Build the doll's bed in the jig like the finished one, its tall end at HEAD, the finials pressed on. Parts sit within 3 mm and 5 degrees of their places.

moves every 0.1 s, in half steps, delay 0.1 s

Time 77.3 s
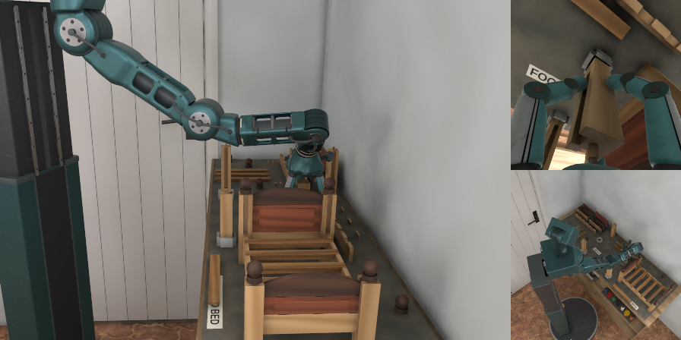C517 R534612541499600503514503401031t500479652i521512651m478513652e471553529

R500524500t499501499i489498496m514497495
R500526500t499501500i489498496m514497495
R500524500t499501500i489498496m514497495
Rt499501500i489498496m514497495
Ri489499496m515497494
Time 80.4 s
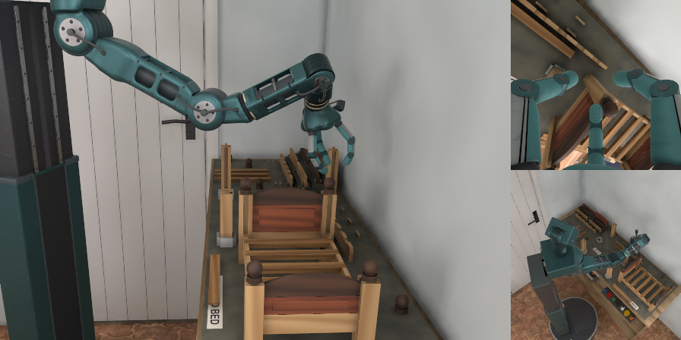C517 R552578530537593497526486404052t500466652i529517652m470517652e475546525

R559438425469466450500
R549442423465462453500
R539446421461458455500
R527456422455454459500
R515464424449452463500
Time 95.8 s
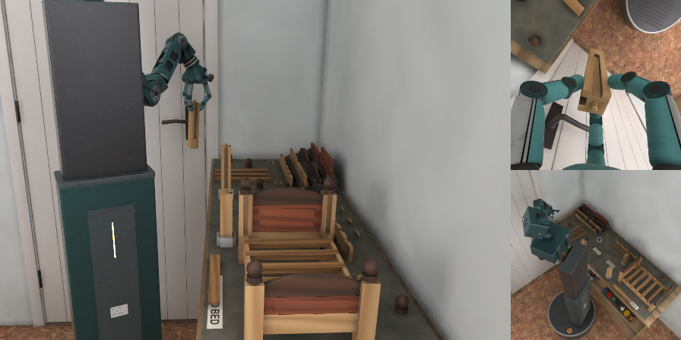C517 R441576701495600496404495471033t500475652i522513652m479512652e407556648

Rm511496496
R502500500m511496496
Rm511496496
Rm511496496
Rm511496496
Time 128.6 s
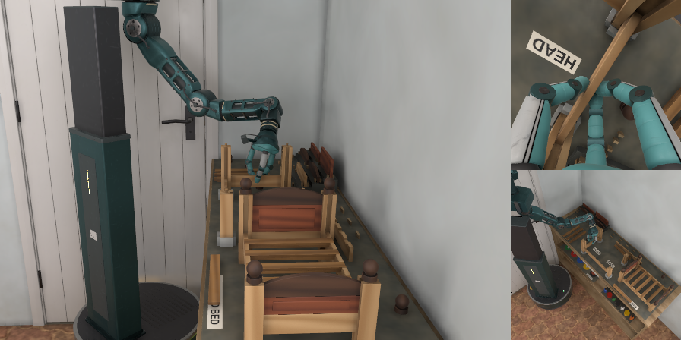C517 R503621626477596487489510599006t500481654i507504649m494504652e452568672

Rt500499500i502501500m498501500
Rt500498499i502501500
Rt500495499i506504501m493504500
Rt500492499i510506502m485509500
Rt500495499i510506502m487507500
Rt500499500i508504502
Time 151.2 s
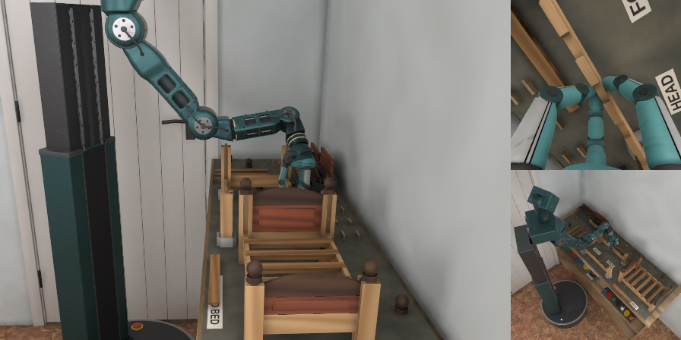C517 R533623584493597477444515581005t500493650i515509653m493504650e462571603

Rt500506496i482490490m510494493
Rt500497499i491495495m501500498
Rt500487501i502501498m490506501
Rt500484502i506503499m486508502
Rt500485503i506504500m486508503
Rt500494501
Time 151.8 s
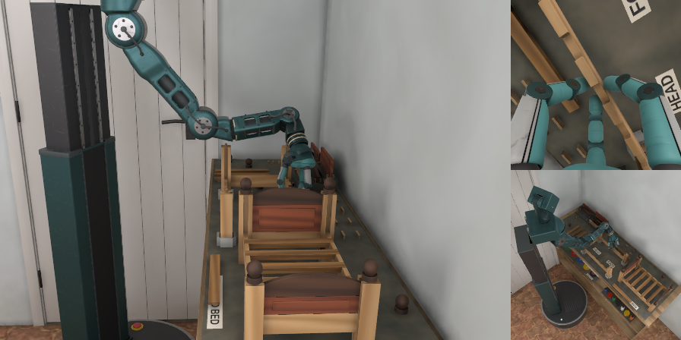C517 R533623584493597477444515581024t500479652i518511652m483510651e461571603

Ri502501500m497501500
hold
R500488500
R500466500
R502454504500498500500
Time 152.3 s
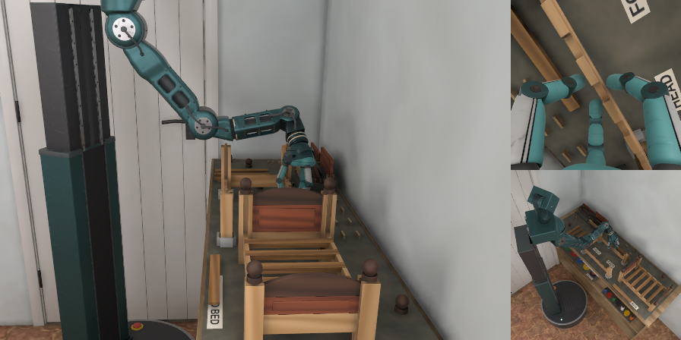C517 R533622584493597477444515581032t500475652i521512652m479512652e462571603

R506452510500496500500
R520462530502488498500
R537474557502478496500
R549484581502468492500
R554490601504460490500
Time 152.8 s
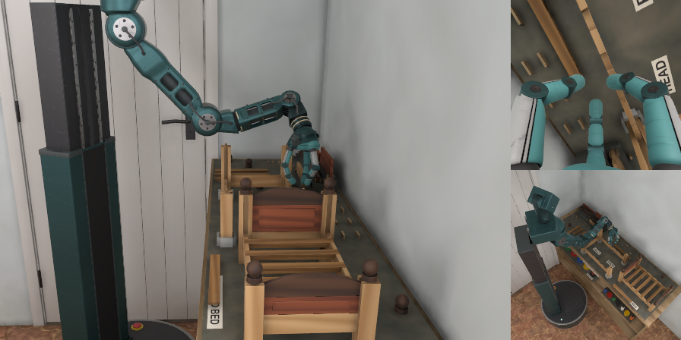C517 R539611593498597478435516574032t500475652i521512652m479512652e464569606

R550496613506454490500
R538500619506454488500
R526504622506452488500
R516506622506452488500
R502510622504452488500
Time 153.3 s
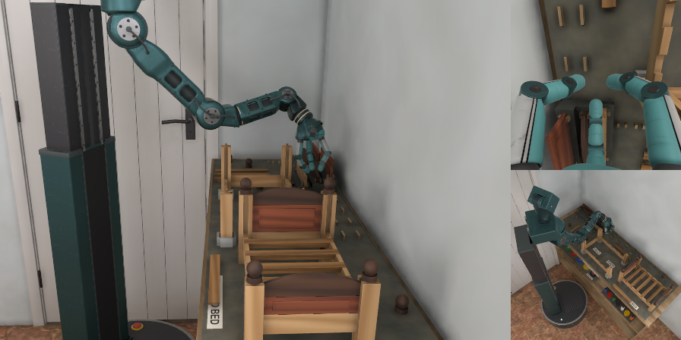C517 R550610625516598485411521541032t500475652i521512652m479512652e464566616

R490512622504454488500
R480516620506456488500
R470520616506456490500
R468524599506462492500
R471526572504474494500
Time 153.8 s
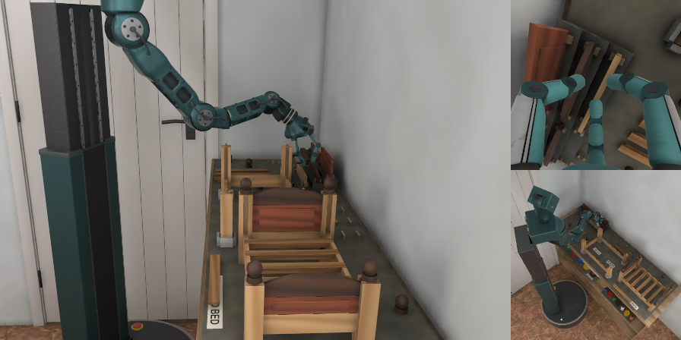C517 R546614655529596496404529505032t500475652i521512652m479512652e456570624

R481522544502484496500
R492512518
R500504504502498500500
hold
R500498498
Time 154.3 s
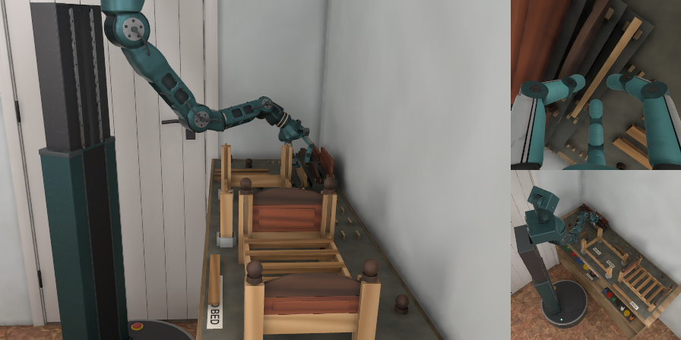C517 R542618666532595502406532493032t500475652i521512652m479512652e453571626

hold
hold
R500524498t500505500i496498500m503498500
R500546498
R502548498t500505500i496498500m503498500
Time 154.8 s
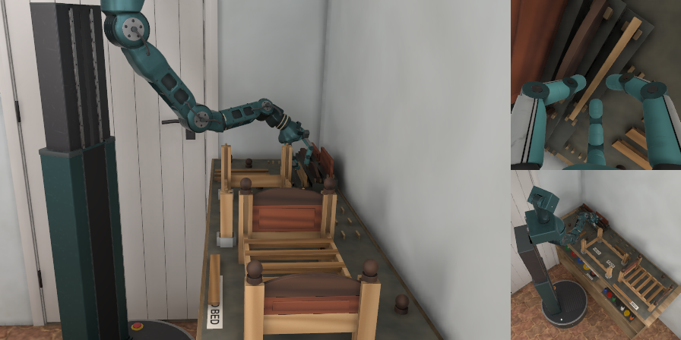C517 R542622666532595502405532493029t500478652i520511652m480512652e453572626

R502534500t500505500i496498500m503498500
R500518500t500505500i496498500m503498500
Rt500505500i496498500m503498500
Rt500501500i496497500m504498500
Rt500499500i495497500
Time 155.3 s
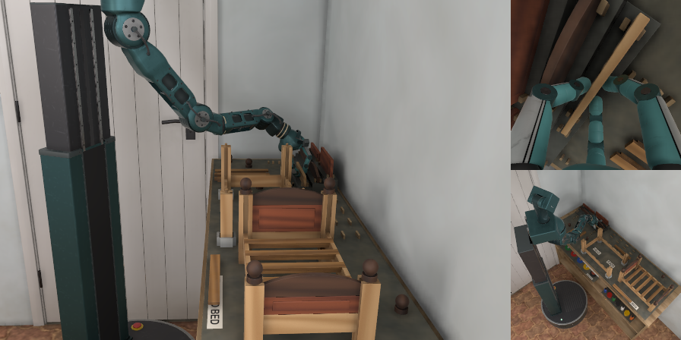C517 R542628666532595503406532493018t500484653i515509653m484509652e453571626

R498502500i495497499m504498500
R496500500i494497499m504498500
R494500500i494497499m504498500
Rm504497500
R498500500i495497499m505497500
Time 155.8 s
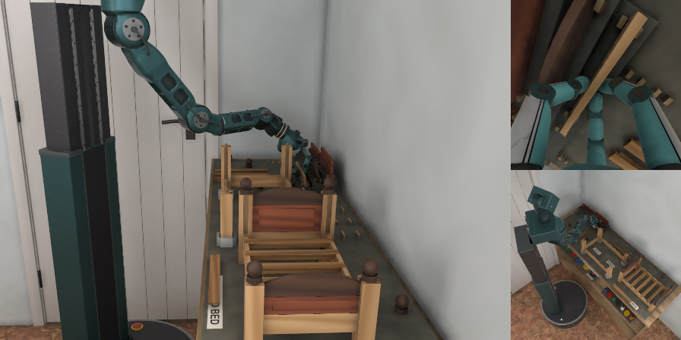C517 R542628666532595503406532493012t500481653i510506653m488507653e452572626

Ri494497499m505497500
Rm505497499
Rt500506498i495497497m504498497
Rt500511495i490494493m510494493
Rt500516492i484491488m515491489
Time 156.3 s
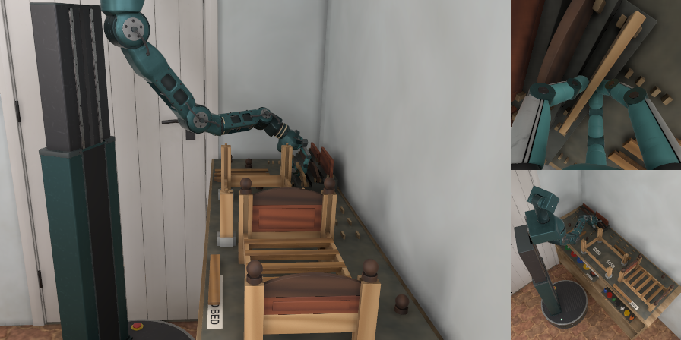C517 R541628666532595503406532493007t500481654i507504653m493504653e452572626

R500496500t500516492i484491488m516491489
R500478500i484491489
R500454498
R500424492500502498500
R500404484500506500500
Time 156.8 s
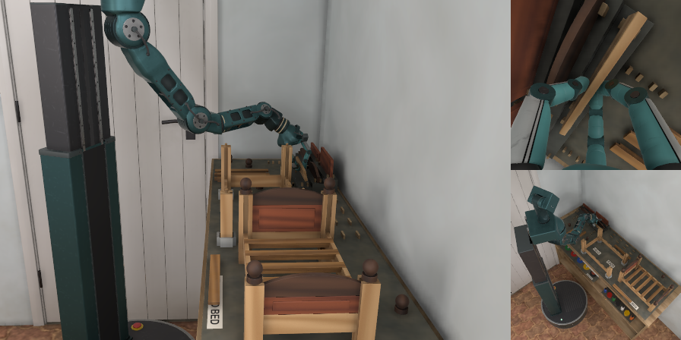C517 R541621665532595503406532493005t500482653i506503652m494504652e452572625

R503394466500512502500
R505396448502518502500
R505410426502524504500
R505424408502530504500
R502450392502536504500
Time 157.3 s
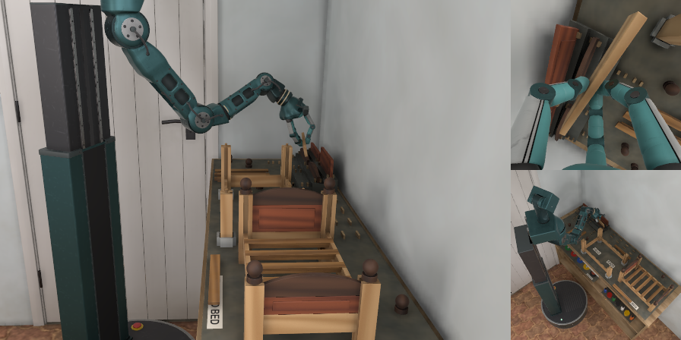C517 R542595652531595499405531508005t500482653i506503652m494504652e454571624

R500472384502540504500
R496490380502542506500
R490496378504544506500
R486500378504544504500
R482500380502542504500
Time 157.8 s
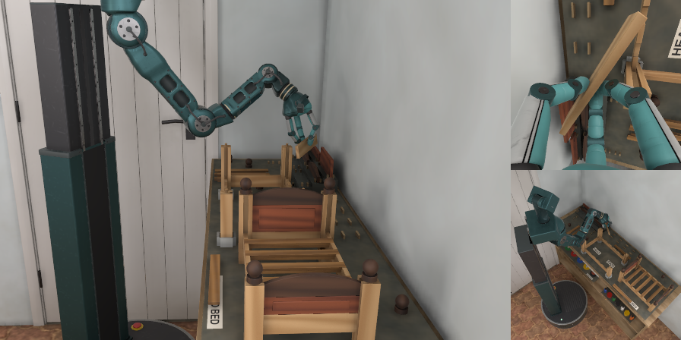C517 R541589623526596493413527541005t500482653i506503652m494504652e457572615

R476500382502542506500
R472498382502542506500
R466500385502542504500
R462500387504544504500
R458500387504542506500
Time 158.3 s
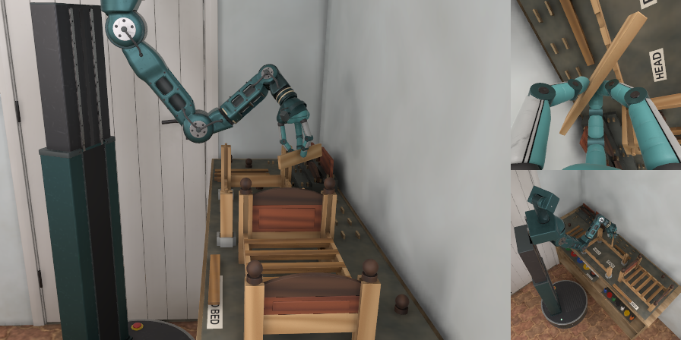C517 R533590588517598487438521575005t500482653i506503652m494504652e458574603

R454500389502542506500
R448500391502542504500
R446500393502542504500
R442498395502540506500
R440498401502538506500
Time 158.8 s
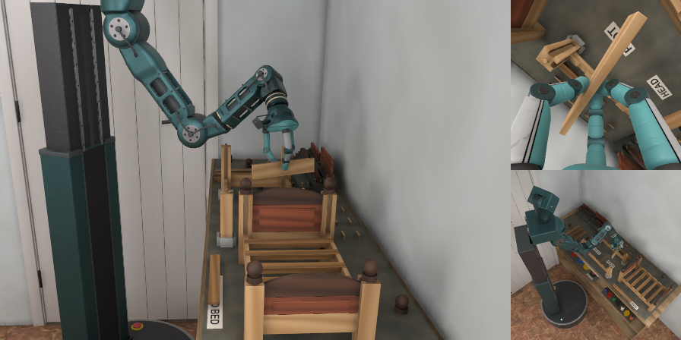C517 R519590557507599486471516595005t500482653i506503652m494504652e457575591

R447500419502532504500
R459500439502526502500
R477500466500514502500
hold
hold
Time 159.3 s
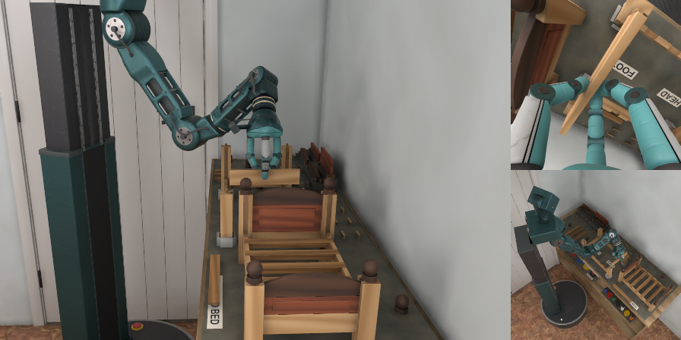C517 R508590540502599487493513599005t500482653i506503652m494504652e455574582

hold
hold
hold
R500510500504500506500
R500520500506500512500
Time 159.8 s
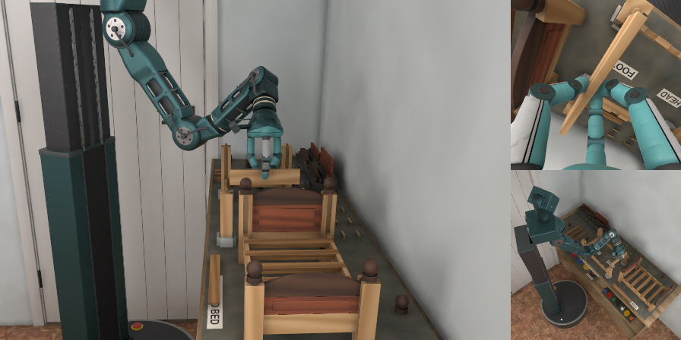C517 R508590541501599487493513599005t500482653i506503652m494504652e456574582

R502520500
R502514500
R500512502500500500500
R502510502
R504508500
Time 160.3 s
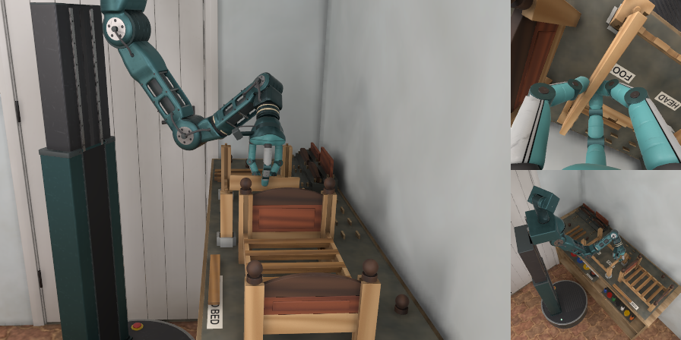C517 R508594541496599489492510599005t500482653i506503652m494504652e456574582

R504506500500500498500
R500510500502500494500
R498512500502500492500
R496506500500500494500
R498500500
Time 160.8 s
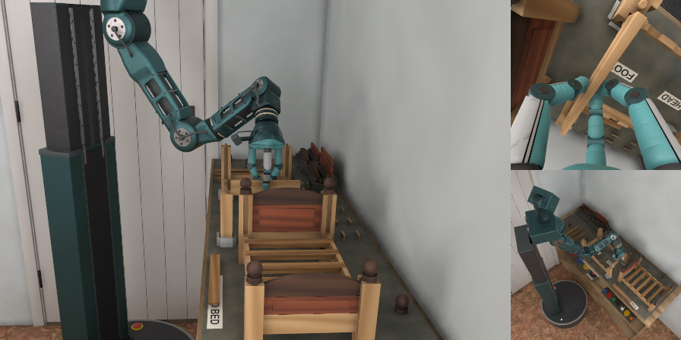C517 R509597541499600490493510599005t500482653i506503652m494504652e454575582

hold
hold
hold
R500516500
R500534500
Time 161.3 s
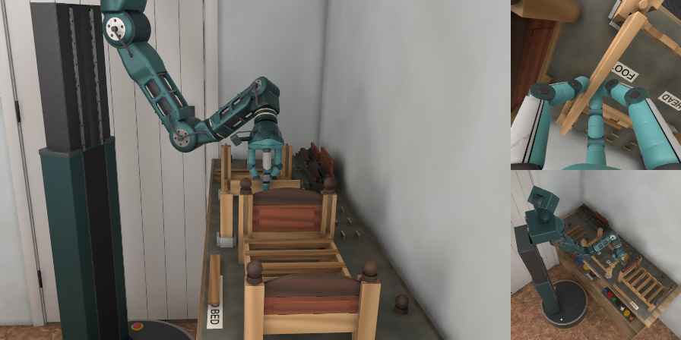C517 R509597541501600490493510599005t500482653i506503652m494504652e453576582

R498548500
R500554500
R498558500
R500558500
R500554500
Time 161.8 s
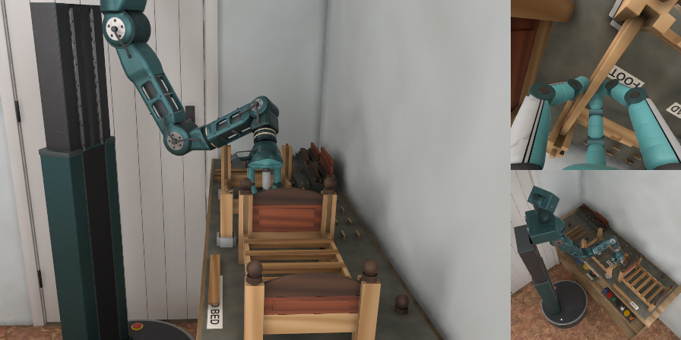C517 R509610541500600490493510599005t500482653i506503652m494504652e449579584

R500544500
R498534500
R498524500
R500512500
hold
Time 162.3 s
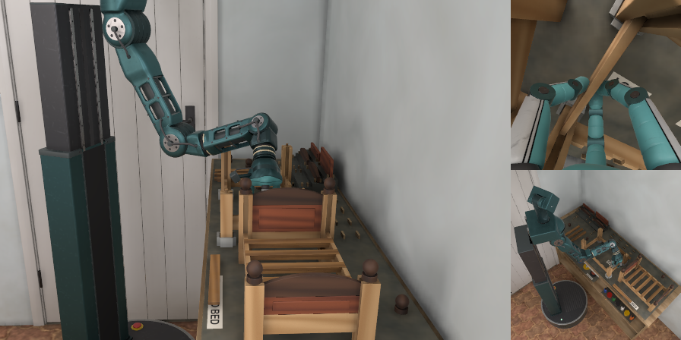C517 R508622541501600490493510599004t500482653i506503652m494504651e446580585

hold
Rt500513494i487493491m512493492
Rt500505497i498499496m501499497
Rt500496499i511506500m489506500
Rt500493500i515509501m485509501
Rt500493500i516509502m484509502
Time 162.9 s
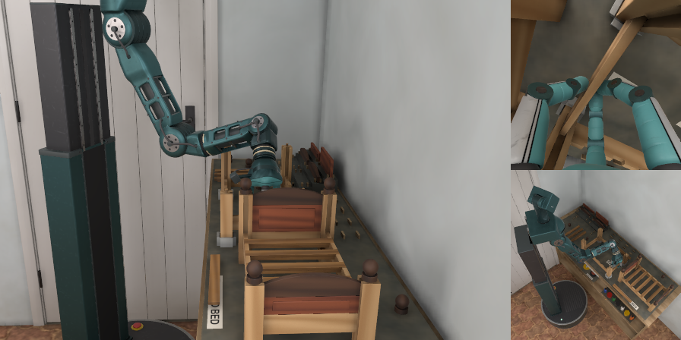C517 R508622541501600490493510599013t500480652i511506651m489506651e446580585

Rt500496500i509505501m491505501
Rt500499500i503502500m497502501
hold
R500488500
R500468500
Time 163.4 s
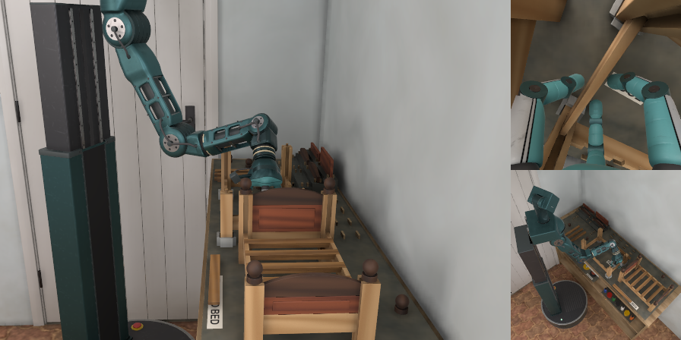C517 R508621541500600490493510599034t500475652i522513652m478513653e446580585

R502458508t500494500i505503500m495503500
R508464522500496500500t500491500i507504500m493504500
R519474548502488500500t500493500
R535480575504480502500i504502500
R555486591506472502500
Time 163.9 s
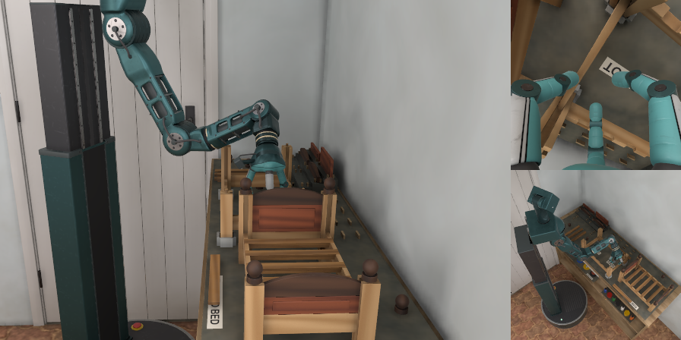C517 R511613548501600491487509599049t500467653i528516652m472516653e448579586

R577492589506468502500
R593500573506466502500
R607506550508464502500
R608508526508468502500
R600510504506474500500
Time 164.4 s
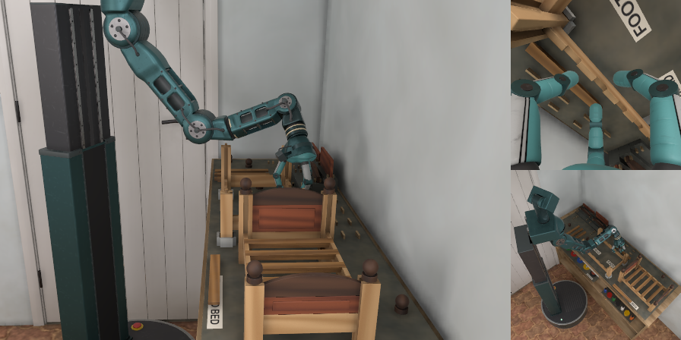C517 R532612567501600496460504591051t500466652i529517652m471517653e461572592

R584514493504480500500
R566518487502484500500
R544516489502490498500
hold
hold
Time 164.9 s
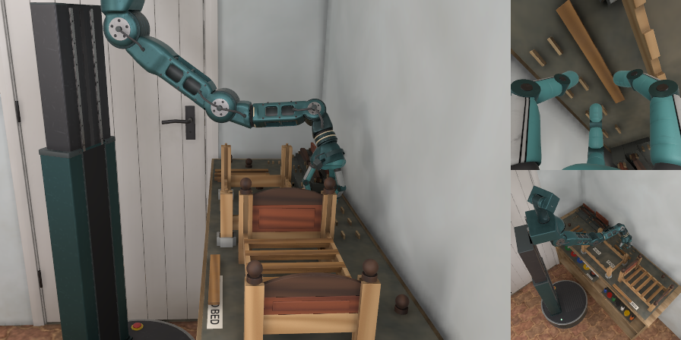C517 R553616567499600500444500583051t500466653i529517652m471517653e478555589

hold
R500500498
hold
hold
R500506498
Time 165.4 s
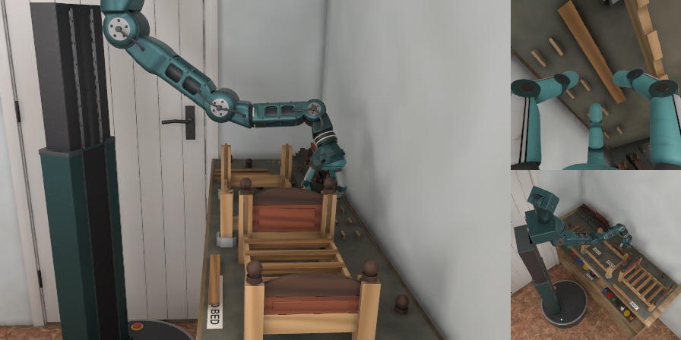C517 R553616567500600500444500583051t500466653i529517652m471517653e478555589

R500518500e498518500
R500534500e498538500
R500544500e498548500
R500548500e500546500
R500544500e500544500
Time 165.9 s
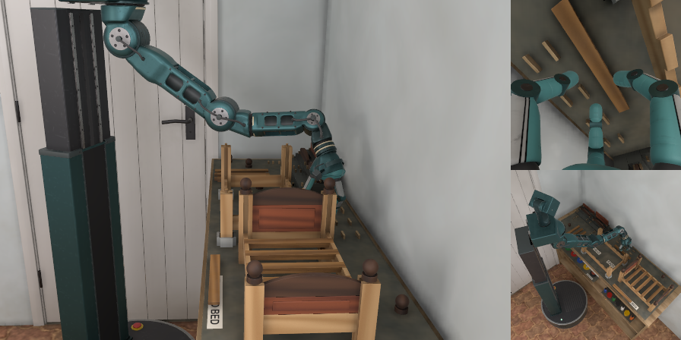C517 R553623566500600500444500583051t500466653i529517652m471517653e478561589

R500532500e500538500
R500514500
hold
hold
hold
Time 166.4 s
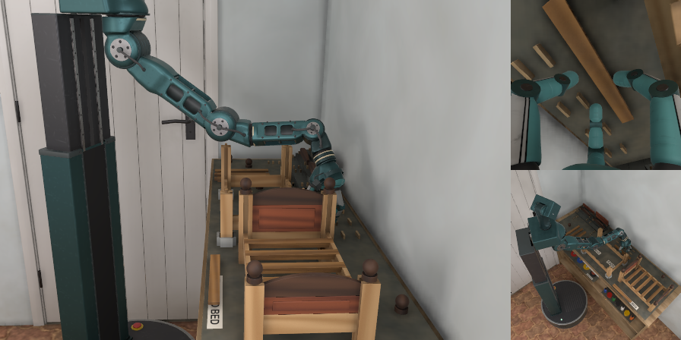C517 R553629566500600500444500583051t500466653i529517652m471517653e478569589

hold
R500516500t500505500i496498500m505497500
R498530500500498500500
R500528500t500505500i496498500m505497500
R500520500t500505500i496498500m505497499
R500510500t500505500i496498500m505497500
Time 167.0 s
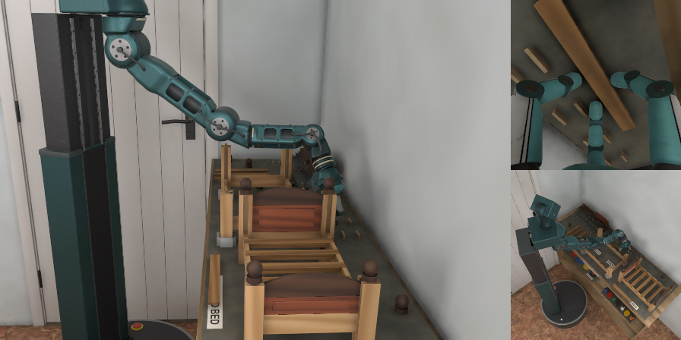C517 R553634567500600500443500582042t500471652i526515652m475515653e478568589

Rt500505500i496498500m505497500
Rt500505500i496498500
Rt500503500i500500499m506497500
Rt500499500
R498504498m507496499
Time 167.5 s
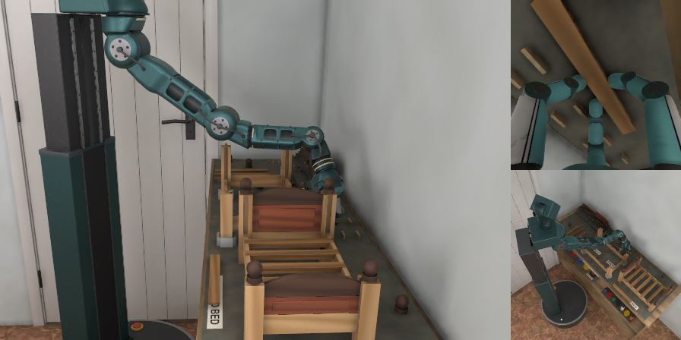C517 R553635567500600500443500582032t500478653i523513653m479512653e478568589

Rm507496499
Ri500500501m507496499
Rm505497499
Rt500504499i496498499m506496497
Rt500508497i491495496m510494494
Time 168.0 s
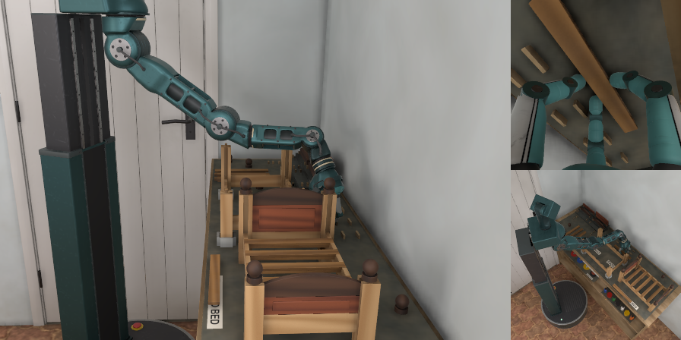C517 R553635567501600500443500582031t500476653i525515653m484510654e478568589

Rt500509496i488493495m512493493
hold
hold
R500496498
R500484498e500482498
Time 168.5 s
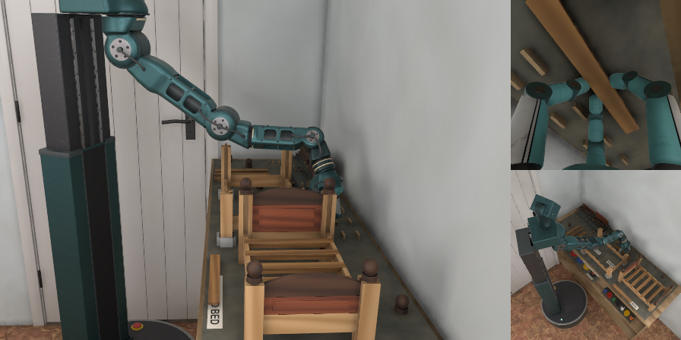C517 R553635567500600500443500582024t500482650i524514652m487508651e478568589

R500466500t500503499e500464500
R500452502e500454500
R500450502e500456500
R500454500e500458500
R500468500e502462498
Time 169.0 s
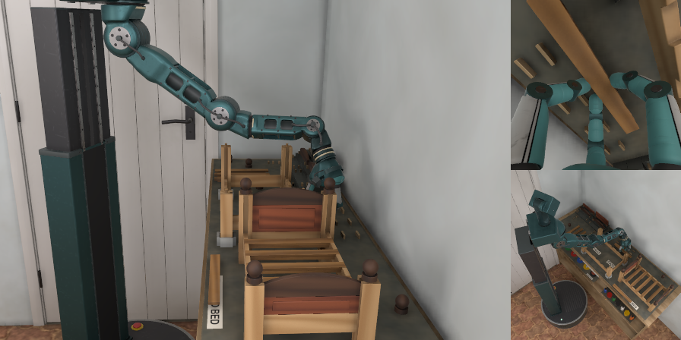C517 R553626566500600500443500582023t500484650i525514653m488507651e478560589

Re502478498
hold
hold
hold
R500498500
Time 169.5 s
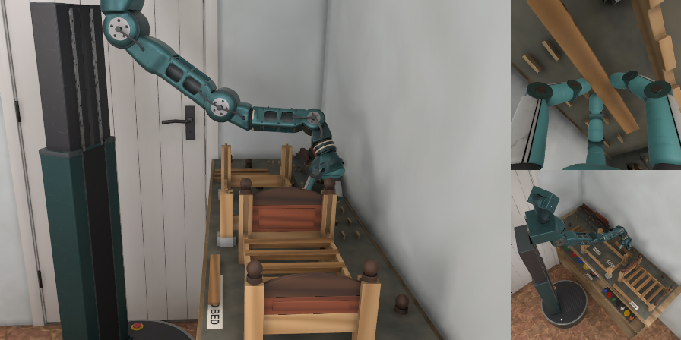C517 R553622566500600500443500582023t500484650i525514653m488507651e478555589

R502496502502502498500
R514486508506506490500
R526474516510514480500
R533468533522528470500
R533468549531540464500
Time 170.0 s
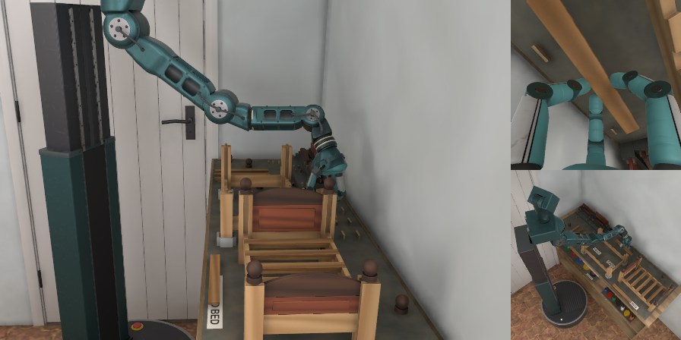C517 R557618569511599505450501587022t500484650i525514653m488507651e477556589

R527470556539548465500
R517472556546552471500
R505474552550558477500
R497478548552564483500
R491480542552568489500
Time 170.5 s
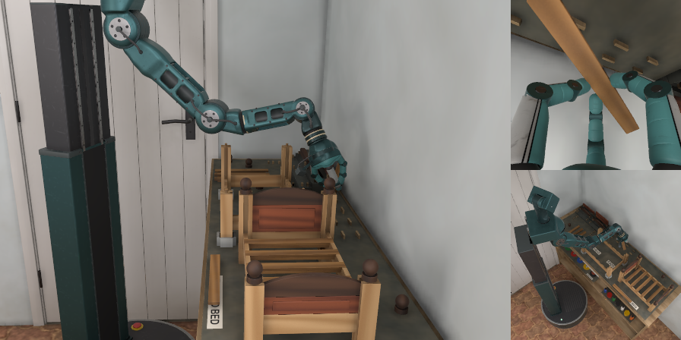C517 R563610584547584528494471596022t500484650i525514653m488507651e470564591

R485484534552572495500
R476488524552576499500
R472490514550578501500
R472494504546578501500
R472496496542578501500
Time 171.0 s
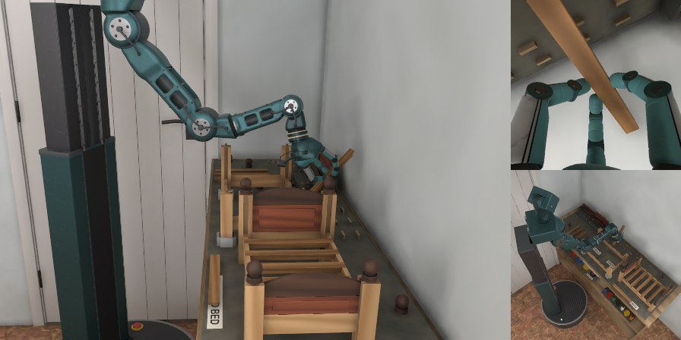C517 R558606592567570525545435562022t500484650i525514653m488507651e463570593

R474496488540580499500
R476496482540580497500
R476496476540578495500
R478494472538578493500
R478494470540580493500
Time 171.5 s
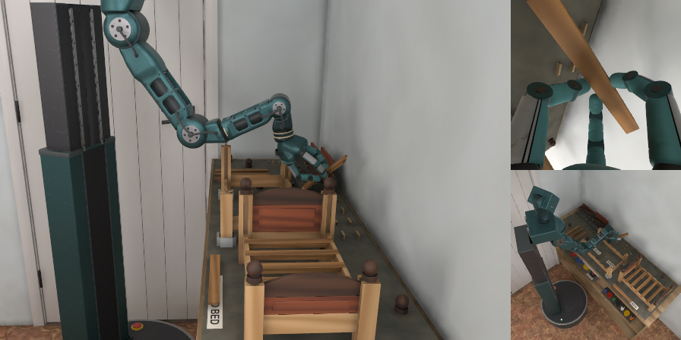C517 R551605587576564492562424482022t500484650i525514653m488507651e456575593

R475496468542580493500
R472498470544578493500
R466502473544576495500
R460506477546574499500
R454512479548574503500
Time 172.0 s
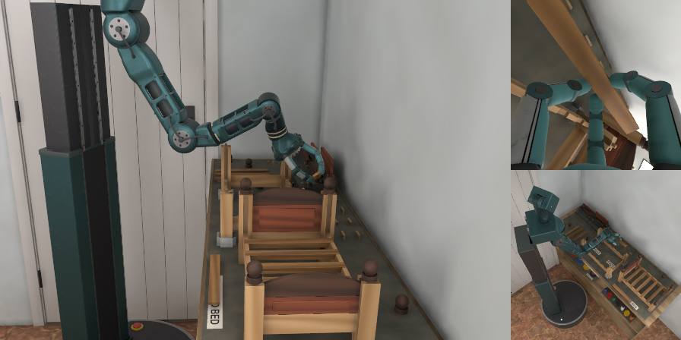C517 R544605579565568467527439426022t500484650i525514653m488507651e450579592

R448516485550570509500
R446516489548566513500
R442516493546564517500
R438518495546560519500
R438514495546558521500
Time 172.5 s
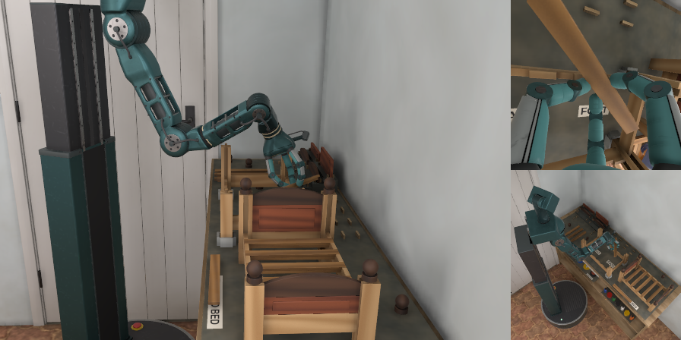C517 R529609575535588469473478406022t500484650i525514653m488507651e445581589

R438510491544556525500
R442506479540554525500
R447504461534552523500
R461502435520544516500
R477502414508532508500
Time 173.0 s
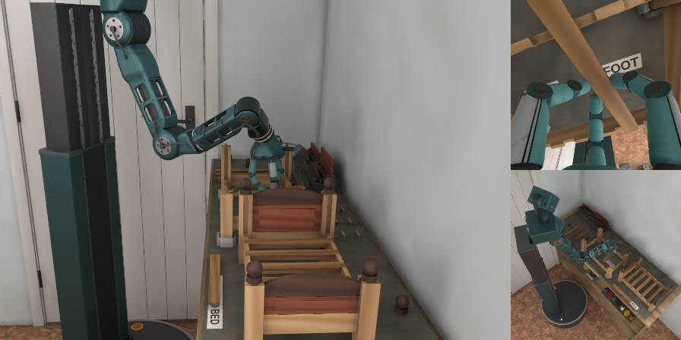C517 R511612569504600498427502432022t500484650i525514653m488507651e441582584

R485502422502522504500
R491500446500514504500
R496500474500506502500
hold
R500500500
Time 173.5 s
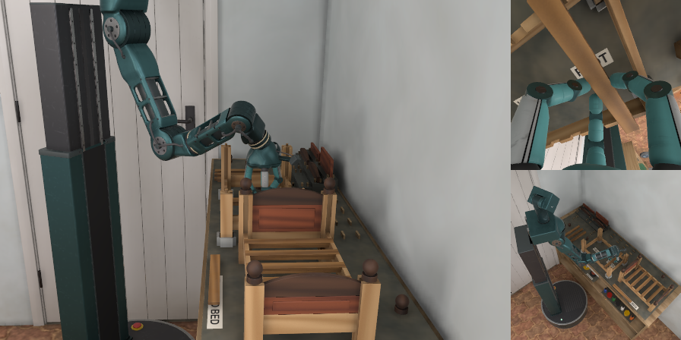C517 R508612555500600501418501443022t500484650i525514653m488507651e441581577

hold
R500500500498502500500
R502504502492502500500
R504510504488502498500
R506514506486502498500
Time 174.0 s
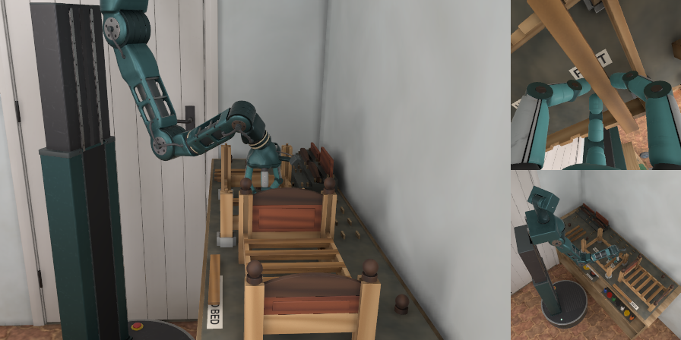C517 R508613555500600497417499444022t500484650i525514653m488507651e441581577

R504514508484502498500
R504514506484502498500
R504514504486502498500
R504512502492500498500
R500512500
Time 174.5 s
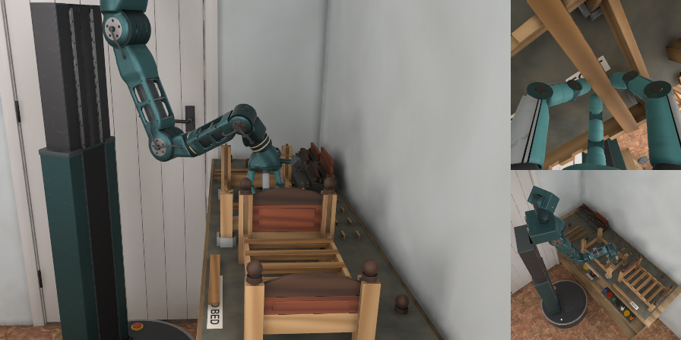C517 R509617556502599484416493446022t500484650i525514653m488507651e438583582

R498512500
R500512500
R500508500
hold
hold
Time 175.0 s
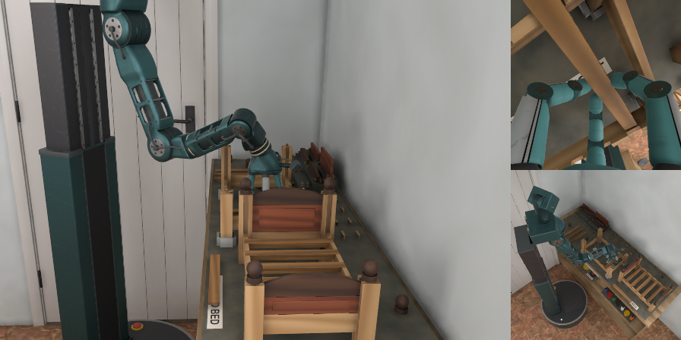C517 R509620556502599483416493446022t500484649i525514653m488507651e437583583

R500484500
R500468500
R500464500
R500470500
R500480500
